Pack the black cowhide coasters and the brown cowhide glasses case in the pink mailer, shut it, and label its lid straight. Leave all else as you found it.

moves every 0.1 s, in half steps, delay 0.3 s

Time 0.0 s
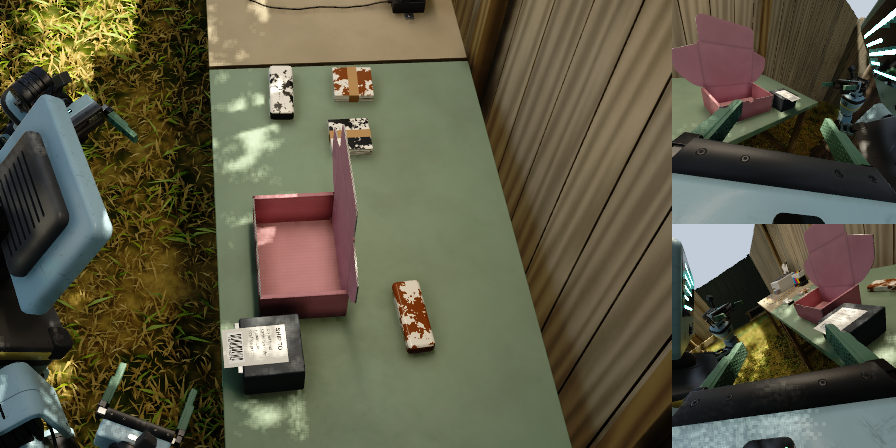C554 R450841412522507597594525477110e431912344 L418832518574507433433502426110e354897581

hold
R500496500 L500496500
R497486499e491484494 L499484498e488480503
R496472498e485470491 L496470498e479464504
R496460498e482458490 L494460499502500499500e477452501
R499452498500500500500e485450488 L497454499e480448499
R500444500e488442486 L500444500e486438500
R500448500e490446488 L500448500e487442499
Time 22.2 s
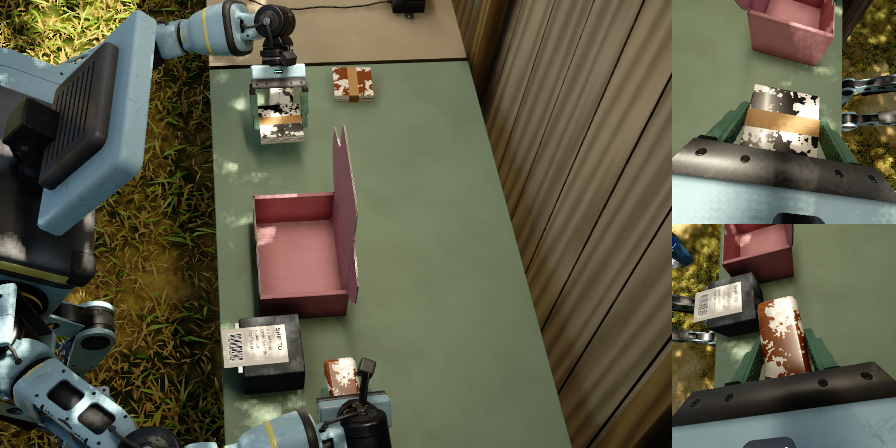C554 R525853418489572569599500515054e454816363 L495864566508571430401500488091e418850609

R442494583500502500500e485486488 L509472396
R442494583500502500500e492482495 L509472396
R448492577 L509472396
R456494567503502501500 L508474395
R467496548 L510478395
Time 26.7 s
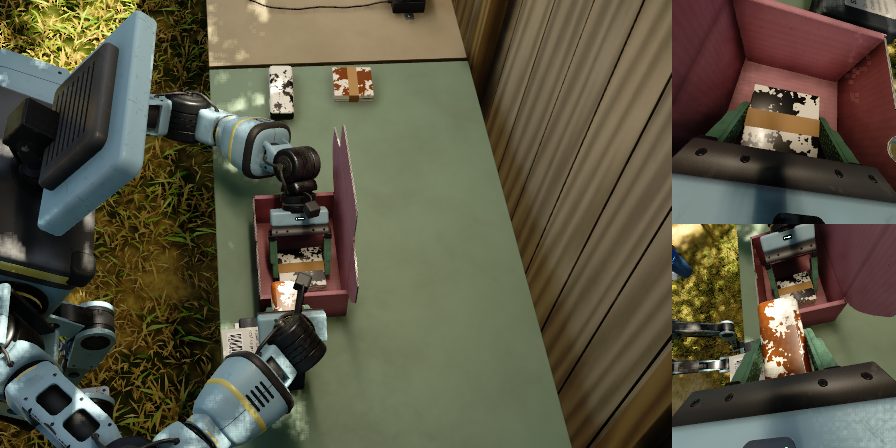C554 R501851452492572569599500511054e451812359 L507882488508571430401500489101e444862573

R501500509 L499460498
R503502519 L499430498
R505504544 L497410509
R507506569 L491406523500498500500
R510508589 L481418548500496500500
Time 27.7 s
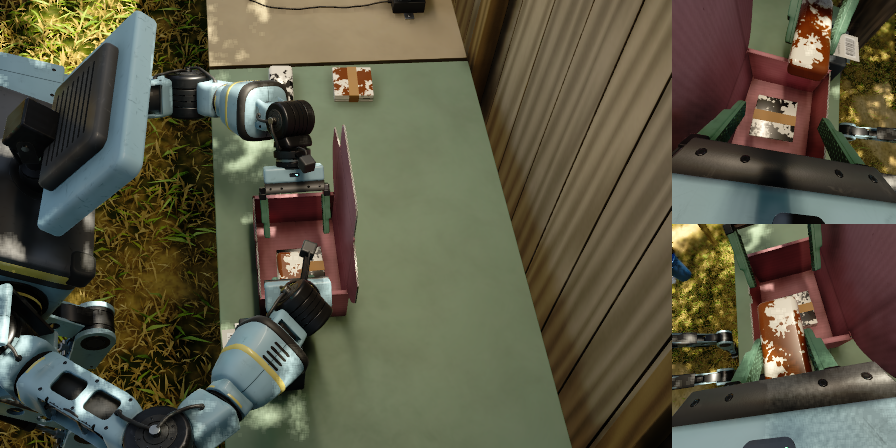C554 R503853475492572569599501512054e463810377 L502855501509571431401500486102e443850585

R508508571 L486456600503494501500
R506504549501502497500 L491456599503494501500
R504500524 L495458599503492501500
L496458600503492501500
R500500500 L496460596503492501500
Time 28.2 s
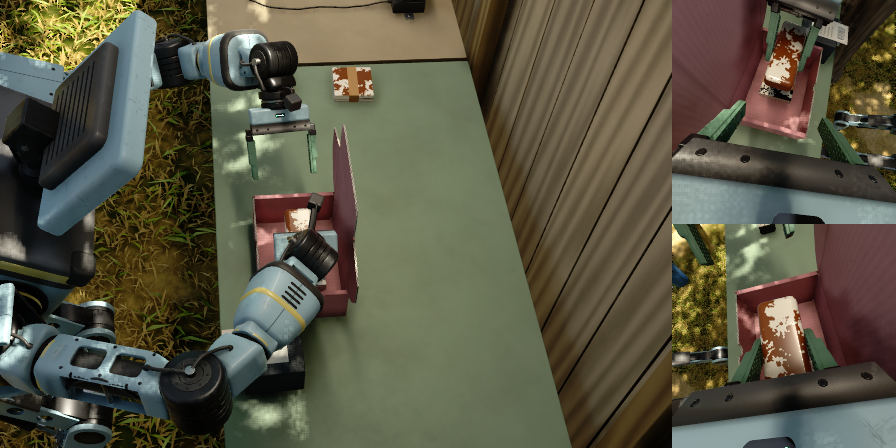C554 R506856499492572569599501511054e470811395 L497844527514573433402500480102e433844599

L496466589503494501500
L496474570502496499500
L495482547500496500500
L496492524
L498496508
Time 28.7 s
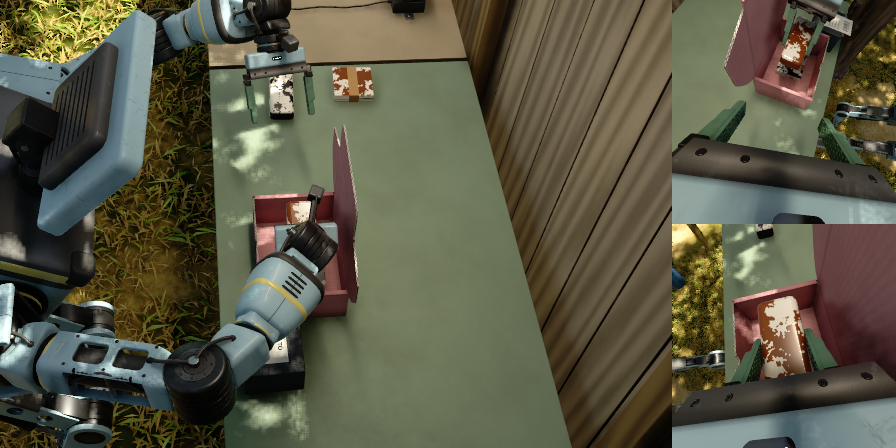C554 R506856501493572569599500511054e471811396 L496833553518574435404500473102e426837607

hold
hold
hold
R497498509e500492507
R492502517e503492515
R490522521500498500500e504506514
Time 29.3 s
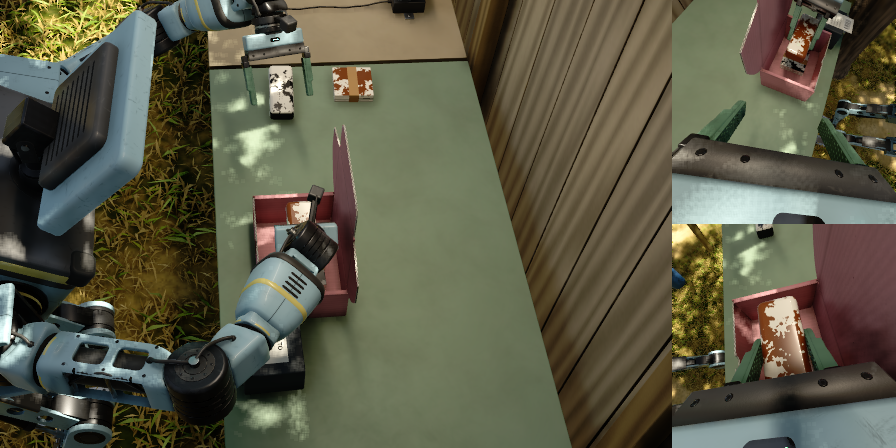C554 R506856500493572569599500511054e470811396 L495831558519574435404500472102e425836608

R490544521e507520514
R494564513e508530512
R498572504e506534506
R499564498
R499550498
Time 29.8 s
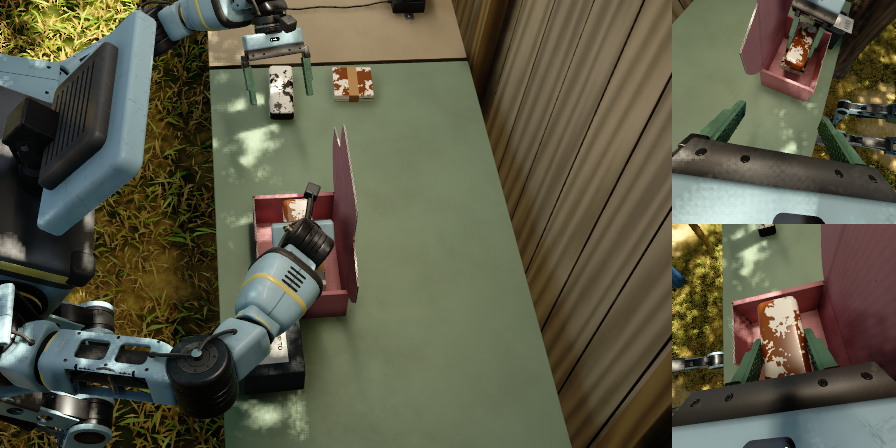C554 R504862505492572569599500511054e472814400 L495831557519574435404500472102e425837608

R500536500
R500522500
hold
hold
hold
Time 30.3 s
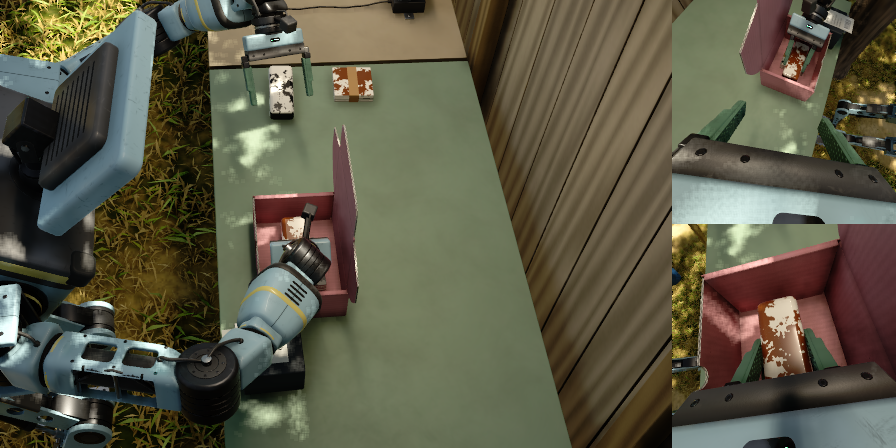C554 R504876505492572569599500511054e473820400 L495831557519574435404500472102e425836608

R500500500
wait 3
R500500500500500500519 L512502497503502501460
L527506494506506501460
R500492500 L552512488511510502460
R499478498 L570518483517514503460
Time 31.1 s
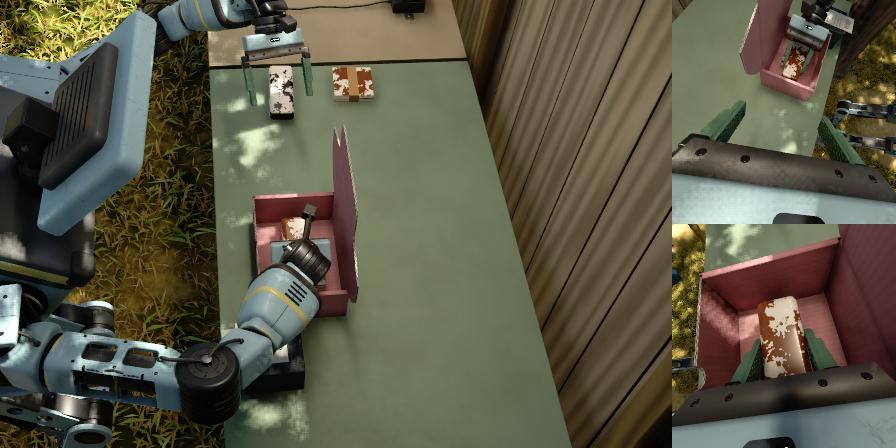C554 R504876505492572569599500511054e473820400 L496831557519574436404500472102e426836607

R500446500 L578520480517516503463e570456432
R500420493 L576518481517516503500e561442432
R496418464497500499500 L557514489513512501500
R491430432496500501500 L536508493509508499500
R494438411496500501500 L518504495
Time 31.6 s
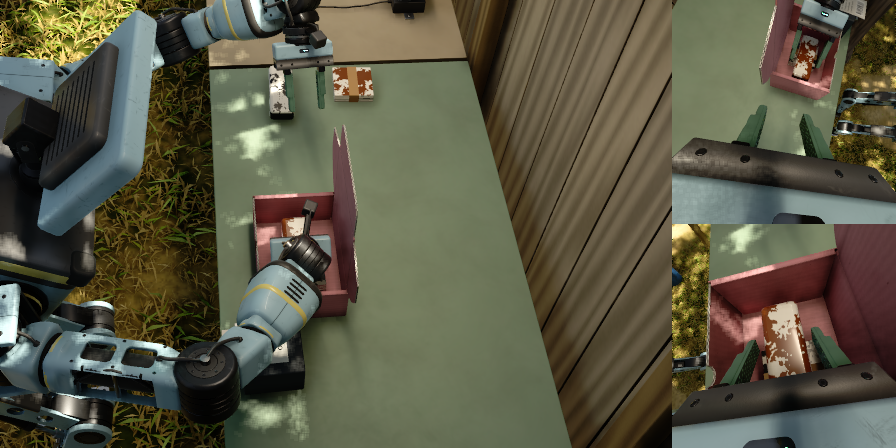C554 R504868505492572569599500511073e472814399 L512836554509582443401499484033e442827592

R498442406496500501500
R504444404496500501500e465472435
R509442404493500500500e466474444
R514442405e468480451
R521442408496500501500
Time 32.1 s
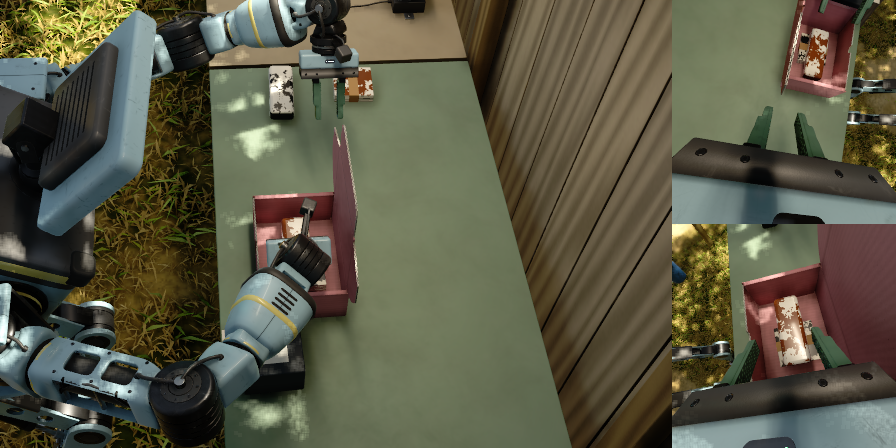C554 R503850485493574566599500511073e464806381 L519837552506585447401500489032e446823587

R531446408494500502500 L500502500
R539450410493500500500
R555464416493500500500
R570482428493500500500
R578512459493500500500
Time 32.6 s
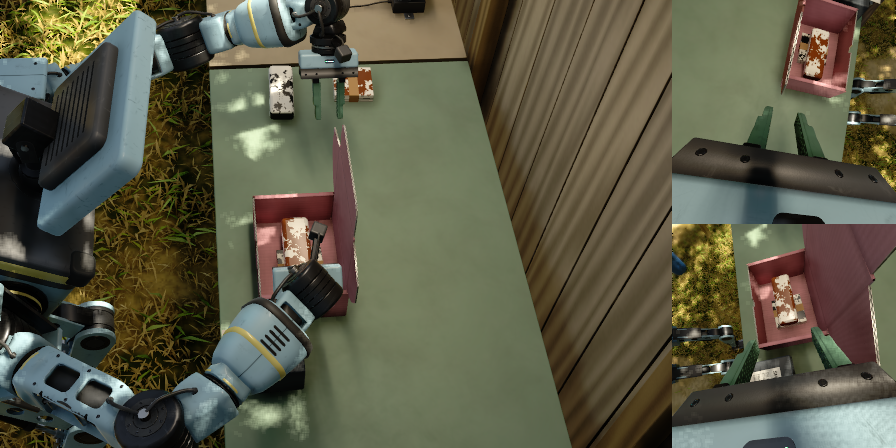C554 R509834459493578563599500511073e457802371 L519837552506585447401500489032e446823587

R576536488492500498500
R557540503e531506551
R535530506e520504535
R517514503497500499500e510506520
Re503502508
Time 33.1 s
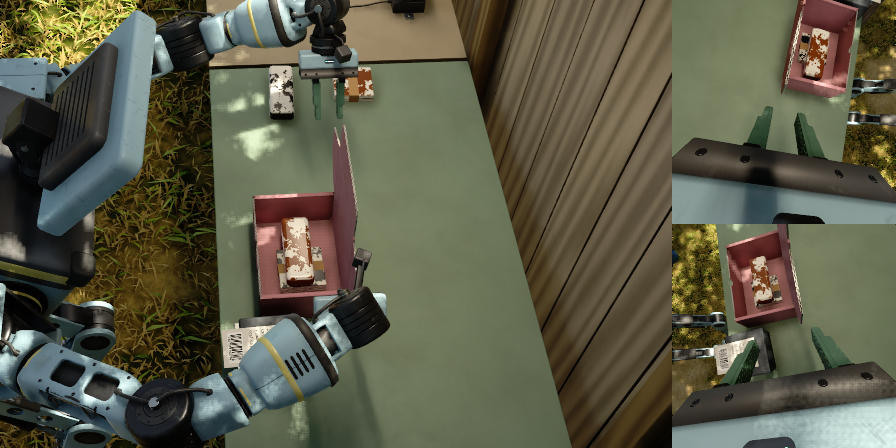C554 R527835447493581558599500511073e463803382 L519837552506585447401500489032e446823587

hold
hold
R500504507500500500460 L503506491
R500510514500500500460 L507512481
R499518524500500500468 L506520470
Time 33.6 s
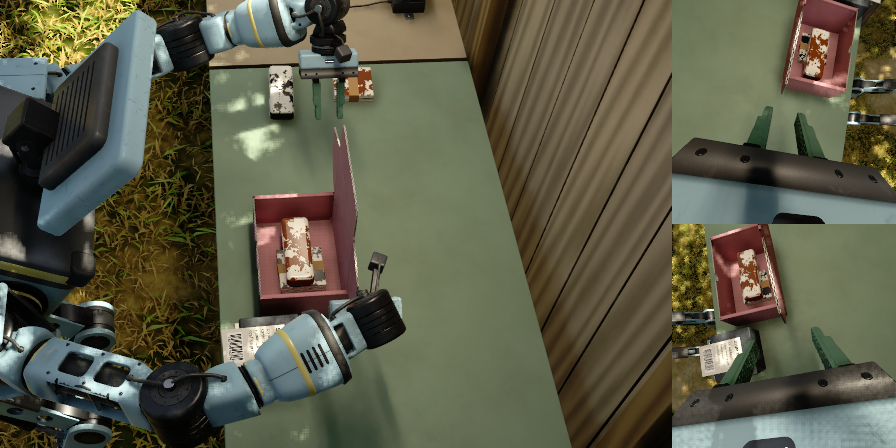C554 R530838447493582557599500511073e465804384 L519837552506585447401500489032e446823587

R497524533 L506526462
R497528540 L506528458
R496528538 L507528460
R496522531 L505522468
R498516523 L502516477
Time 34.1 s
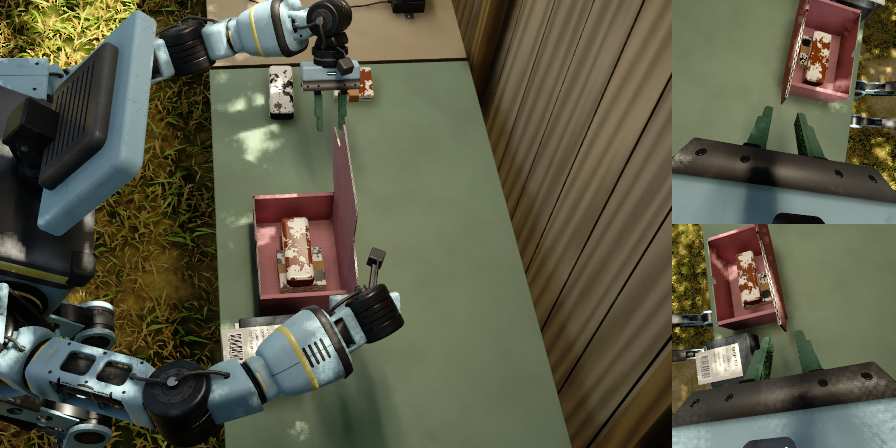C554 R530842453493582557599500511032e466806386 L520842545506585447401500489032e447826584

R499508513 L501508487
hold
hold
hold
R500500500500498500495 L498498501500498500495
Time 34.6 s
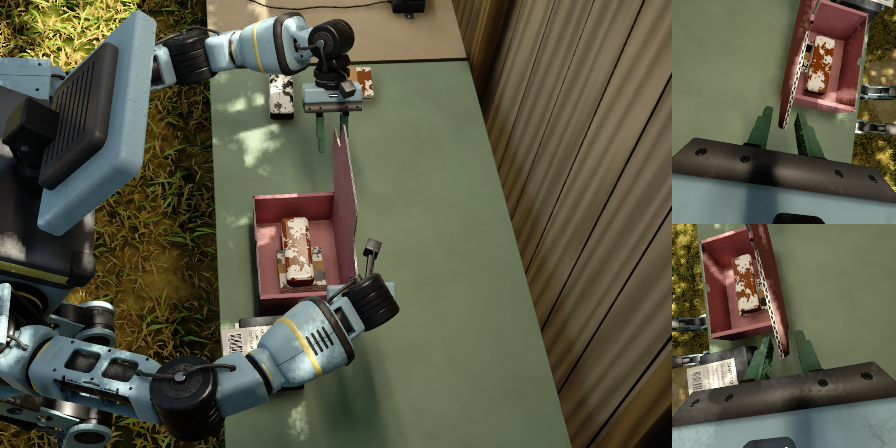C554 R529847460493582557599500511032e467807388 L521846539506585447401500489032e448829583

hold
R500500500500500500495 L500500500500500500495
hold
R500500500500500500495 L500500500500500500495
L500500500
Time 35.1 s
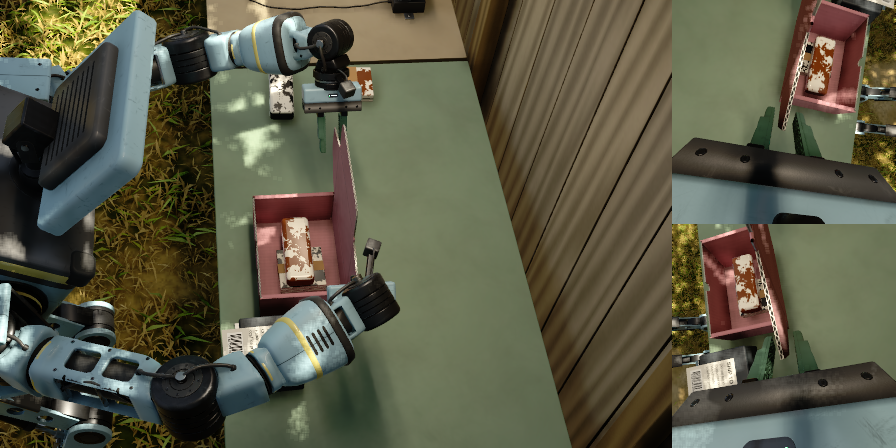C554 R529847460493582557599500512022e467807388 L521846539507585447401500488022e448829583

R500500500500500500495 L500500500500500500495
hold
R500500500500500500496 L500500500500500500497
hold
R500500500500500500497 L500500500500500500497
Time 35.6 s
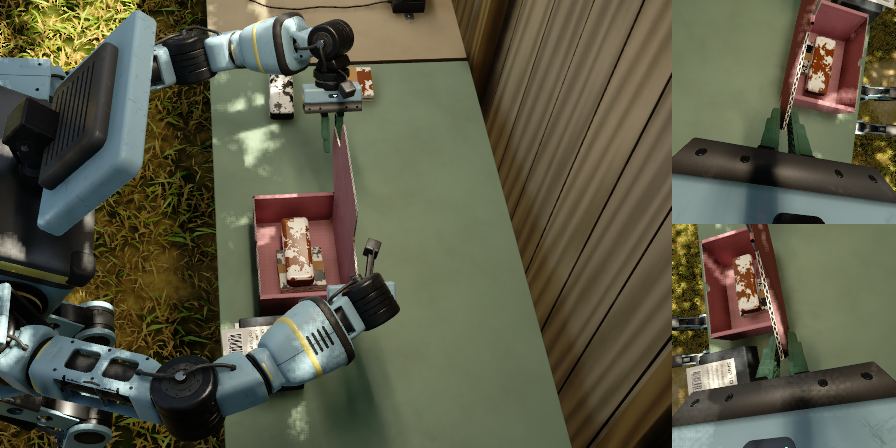C554 R529847460493582557599500512012e467807388 L521846539506585447401500488012e448829583

hold
hold
hold
L500500500500500500497
R498500501500500500504
R497500499500502500500 L498500501501498502500
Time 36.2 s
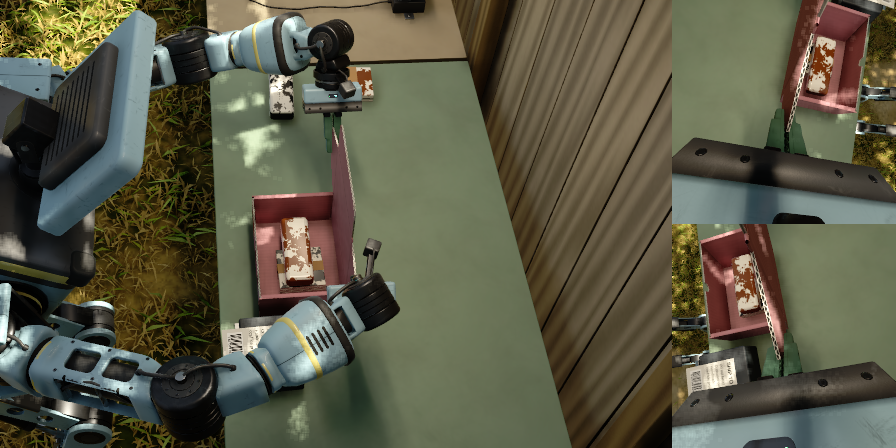C554 R530846460493582557599500512003e467807388 L521846539507585447401500488003e448829583

R496500501500506500500 L497500499501494502504
R494500502500514500500 L493500497500486500500
R488500503502522499500 L490500495500476500500
R483500504502530499500 L487500494500470500500
R482500505502534499500 L486500493501466502500
